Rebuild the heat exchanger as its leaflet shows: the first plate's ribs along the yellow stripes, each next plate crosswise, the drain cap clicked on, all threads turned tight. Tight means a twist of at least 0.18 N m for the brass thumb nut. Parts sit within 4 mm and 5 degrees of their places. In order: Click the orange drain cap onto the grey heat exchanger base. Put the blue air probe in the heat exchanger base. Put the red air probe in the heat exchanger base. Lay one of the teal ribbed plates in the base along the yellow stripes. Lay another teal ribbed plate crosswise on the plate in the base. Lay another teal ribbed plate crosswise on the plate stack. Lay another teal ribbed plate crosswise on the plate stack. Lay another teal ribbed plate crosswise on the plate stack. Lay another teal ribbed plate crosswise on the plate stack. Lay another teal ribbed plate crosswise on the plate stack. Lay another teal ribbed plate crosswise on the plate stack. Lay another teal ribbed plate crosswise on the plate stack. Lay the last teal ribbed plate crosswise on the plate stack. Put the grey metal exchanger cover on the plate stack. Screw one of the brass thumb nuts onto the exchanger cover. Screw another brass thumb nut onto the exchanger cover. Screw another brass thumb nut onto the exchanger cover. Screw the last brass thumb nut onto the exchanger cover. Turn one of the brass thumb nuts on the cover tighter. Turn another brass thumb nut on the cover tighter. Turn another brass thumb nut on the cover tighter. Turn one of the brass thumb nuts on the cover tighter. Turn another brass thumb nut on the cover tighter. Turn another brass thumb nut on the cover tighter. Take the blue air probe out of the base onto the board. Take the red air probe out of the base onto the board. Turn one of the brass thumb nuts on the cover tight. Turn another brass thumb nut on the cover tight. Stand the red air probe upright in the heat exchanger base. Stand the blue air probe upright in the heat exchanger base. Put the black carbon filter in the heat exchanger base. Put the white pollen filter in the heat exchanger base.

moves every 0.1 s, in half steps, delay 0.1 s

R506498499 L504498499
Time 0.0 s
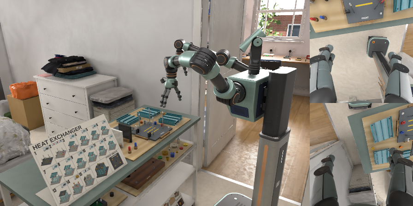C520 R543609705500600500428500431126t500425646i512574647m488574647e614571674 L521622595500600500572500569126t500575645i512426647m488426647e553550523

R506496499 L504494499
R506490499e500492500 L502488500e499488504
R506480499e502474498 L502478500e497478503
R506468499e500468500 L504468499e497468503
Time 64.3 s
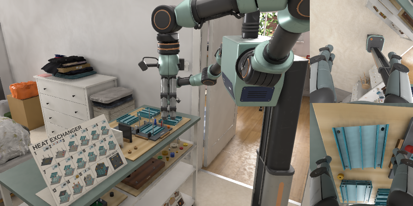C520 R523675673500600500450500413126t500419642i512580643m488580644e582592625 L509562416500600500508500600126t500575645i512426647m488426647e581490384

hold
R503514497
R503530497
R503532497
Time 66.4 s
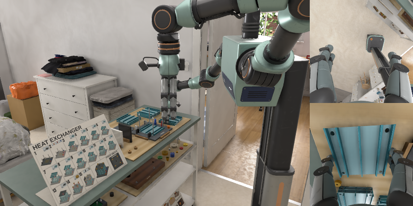C520 R523682672500600500451500413126t500426646i512572647m488571646e578595622 L509562416500600500508500600126t500575645i512426647m488426647e581490384

R498424498
R492394488
R484384472500502500500
R468390452498504500500
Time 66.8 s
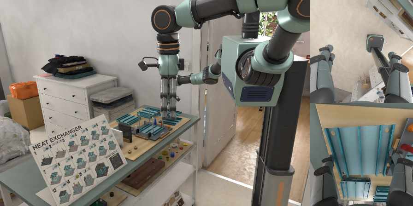C520 R522668672500600501451500413126t500426646i512571647m488571647e586590628 L509562417500600500508500600126t500575645i512426647m488426647e581490384

R453402436498506500500
R437420423500506500500
R429440413500506500500
R425452406498506500500
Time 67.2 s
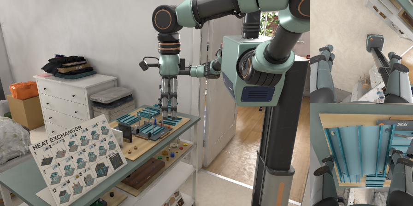C520 R512647659500600501448501415126t500426646i512571647m488571647e587585631 L509562416500600500508500600126t500575645i512426647m488426647e581490384

R425462406498506500500
R427482406500506500500
R429502406
R453530436500502500500
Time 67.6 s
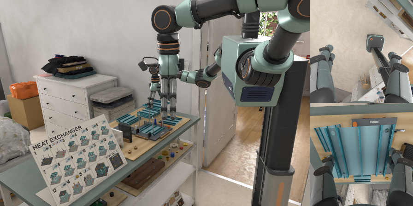C520 R495640638500600500444500417126t500426646i512571647m488571647e571596619 L509562416500600500508500600126t500575645i512426647m488426647e581490384

R475546466
R494532489
R502510498500500502500
hold
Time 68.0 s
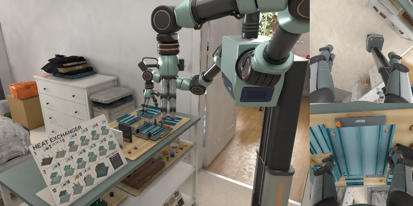C520 R488647629501600500443501418126t500426646i512571647m488571647e564602609 L509562416500600500508500600126t500575645i512426647m488426647e581490384

hold
R502498498
R503500497
R503502495m500484504
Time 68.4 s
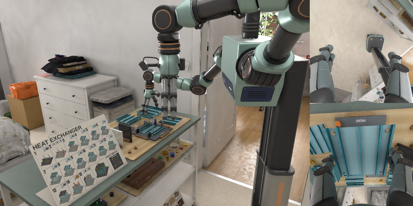C520 R488647629500600500443500418126t500426646i512571647m488571647e564602609 L509562416500600500508500600126t500575645i512426647m488426647e581490384

R503506497
R504508499
R504510501
R502510500
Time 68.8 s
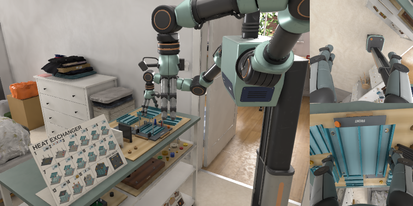C520 R488649628500600500443500418126t500426646i512571647m488571647e565602609 L509562416500600500508500600126t500575645i512426647m488426647e581490384

R502508500
R502508498
R502510498
R502510500
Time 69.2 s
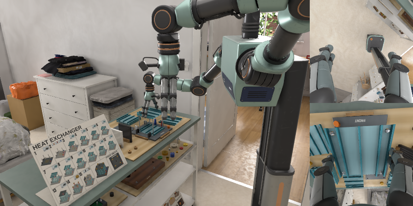C520 R488651628500600500443500418126t500426646i512571647m488571647e565603608 L509562416500600500508500600126t500575645i512426647m488426647e581490384

R502508500
hold
hold
hold
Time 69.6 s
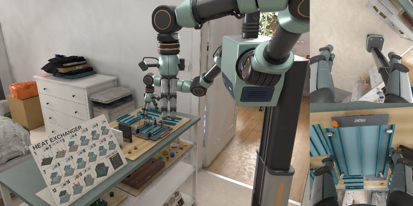C520 R488654628500600500443500418126t500426646i512571647m488570647e565603608 L509562416500600500508500600126t500575645i512426647m488426647e581490384

R502528500
R504560501
R504582499
R500586500
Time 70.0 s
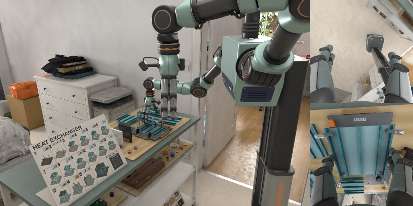C520 R488663629500600500443500418126t500426646i512571647m488570647e564605606 L509562416500600500508500600126t500575645i512426647m488426647e581490384

R500576498
R502556498
R504532499
hold
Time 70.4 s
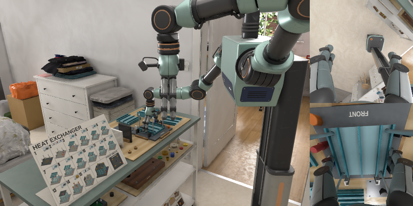C520 R488678628500600500443500418126t500426646i512571647m488570647e562606601 L509562416500600500508500600126t500575645i512426647m488426647e581490384

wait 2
R502500500t500512504i500491502m500488503
Rt500504501i500497501m500496501
Rt500499500i500501500m500501500
Rt500498499i500502500m500502500
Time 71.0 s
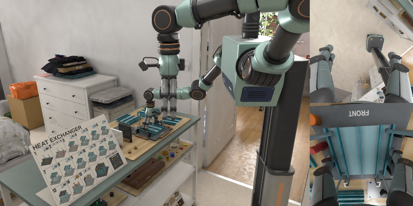C520 R488678628500600500443500418126t500424645i512571647m488571647e562607601 L509562416500600500508500600126t500575645i512426647m488426647e581490384

Rt500497499i500503499m500503500
Rt500497498i500504498m500504499
Rt500495497i500506497m500507497
Rt500497498
hold
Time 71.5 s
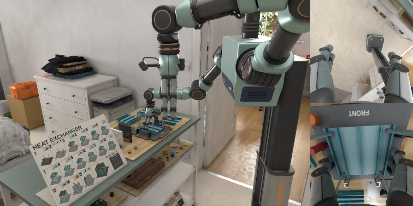C520 R488679628500600500443500418126t500419643i512577645m488577645e562607601 L509562416500600500508500600126t500575645i512426647m488426647e581490384

Ri500502499
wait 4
R502494500
R502478500
R505460503
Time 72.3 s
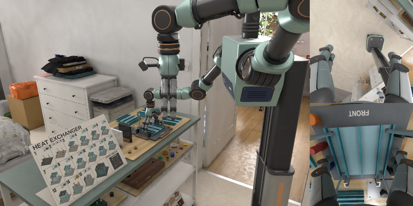C520 R488678629500600500443500418126t500418642i512579644m488580644e562607601 L509562416500600500508500600126t500575645i512426647m488426647e581490384

R518446520
R534440540500498500500
R554456563500496500500
R568478583500496500500
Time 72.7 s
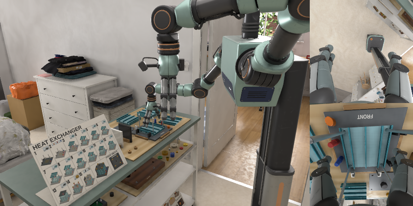C520 R492668633500600500443500418126t500419642i512579644m488580644e567605607 L509562416500600500508500600126t500575645i512426647m488426647e581490384

R574490590498494500500
R572494590498494500500
R574498590500494500500
R573506588500494500500
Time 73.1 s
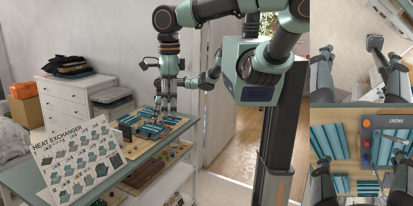C520 R507665651500600500447500415126t500419642i512579644m488580644e579597620 L509562416500600500508500600126t500575645i512426647m488426647e581490384

R566524580500496500500
R560542573500496500500
R540550544
R520550521502498500500
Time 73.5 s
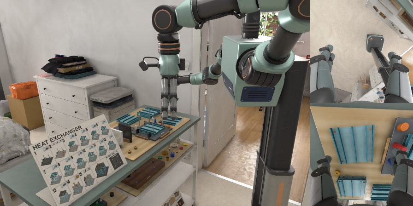C520 R521670669500600499450499413126t500419642i512579644m488580644e584592626 L509562416500600500508500600126t500575645i512426647m488426647e581490384

R507530506
R502508500
hold
hold
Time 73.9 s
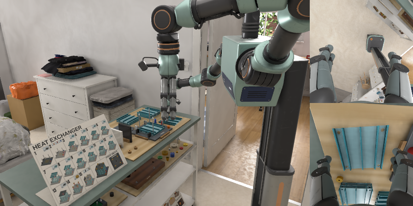C520 R523678672500600500451500413126t500419642i512579644m488580644e581593624 L509562416500600500508500600126t500575645i512426647m488426647e581490384

R502512498
R500528498
R498532498
R500528498
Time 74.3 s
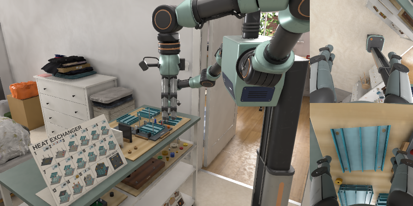C520 R523681672500600500451500413126t500419642i512579644m488580644e579595623 L509562416500600500508500600126t500575645i512426647m488426647e581490384

R502514498
hold
hold
hold
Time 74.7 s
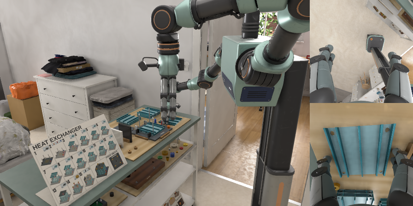C520 R523685672500600500451500413126t500419642i512579644m488580644e576595621 L509562416500600500508500600126t500575645i512426647m488426647e581490384

hold
Rt500508504i500495503m500494503
hold
Rt500506503i500494503m500494503
